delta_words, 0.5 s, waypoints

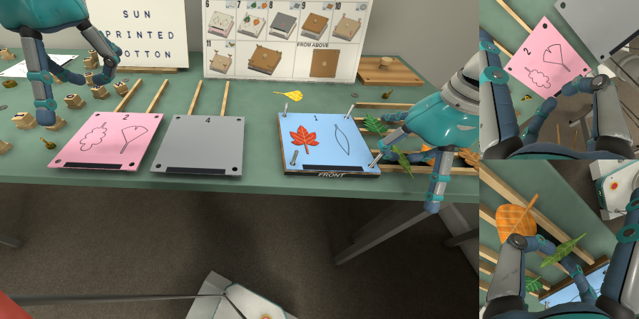R 288 264 222, 2 100 7, -100 1 10, 15, tips 0 -15 112, 96 0 108, 0 13 112, -97 0 108. L -218 145 266, 0 100 1, 100 0 -4, 14, tips 0 14 111, 94 0 111, 0 -13 111, -90 0 114. Base. Head 25 50. Camera 1075, 0 77 64, 100 0 0

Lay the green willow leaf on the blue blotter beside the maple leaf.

R right 0 close 4t500501499i494500505m500497498r504500504 L right 0 open 1t500500500i503500497m500500500r496500497 B501500499 E499500
